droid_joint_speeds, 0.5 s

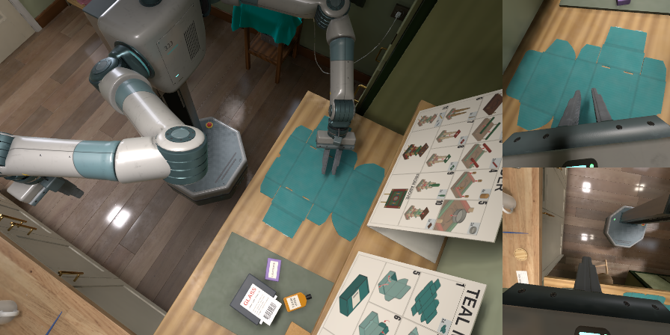R joints 111 13 60 131 59 94 29, 176 -554 1282, 0 0 -100, 0 100 0, 0. L joints 88 20 -108 80 -89 43 -4, 739 -5 981, 24 -41 -88, -89 -45 -4, 27. Torso joints 826. Base. Camera 707 -497 2053, -20 30 -93, 85 52 -1

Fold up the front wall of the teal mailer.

[-0.01, 0.01, 0.02, 0.01, 0.02, -0.01, 0.00, 1.00, -0.17, -0.07, -0.07, -0.16, -0.12, -0.18, 0.17, 0.82, 0.009, 0.000, 0.000, 0.000]
